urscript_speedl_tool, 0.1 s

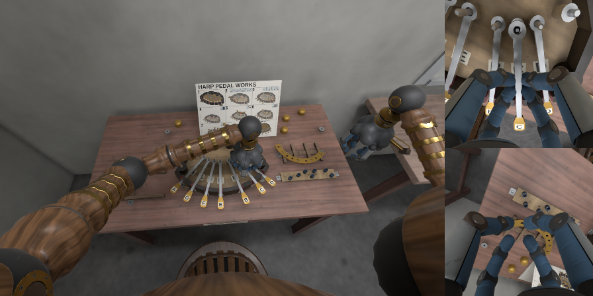R 533 713 431, 0 100 0, -97 0 23, 28, tips 0 -24 179, 24 0 179, 0 24 179, -24 0 179. L 101 834 408, 3 100 -5, 22 4 97, 12, tips 0 16 176, 16 -2 177, 2 -16 177, -15 2 176. Base. Head -4 58. Camera 935, 0 85 53, 100 0 0

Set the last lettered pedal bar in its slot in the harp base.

speedl(in_tool([0.000, 0.000, 0.000, 0.00, 0.00, 0.00]), a=5) # right
rq_move(217) # right
set_thumb([0.000, 0.000, 0.000]) # right
set_index([0.000, 0.000, 0.000]) # right
set_middle([0.000, 0.000, 0.000]) # right
set_ring([0.000, 0.000, 0.000]) # right
speedl(in_tool([0.003, 0.005, 0.062, 0.00, 0.00, 0.00]), a=5) # left
rq_move(255) # left
set_thumb([0.000, 0.000, 0.000]) # left
set_index([0.000, 0.000, 0.000]) # left
set_middle([0.000, 0.000, 0.000]) # left
set_ring([0.000, 0.000, 0.000]) # left
set_base([0.000, 0.000, 0.00])
set_head([0.00, 0.00])
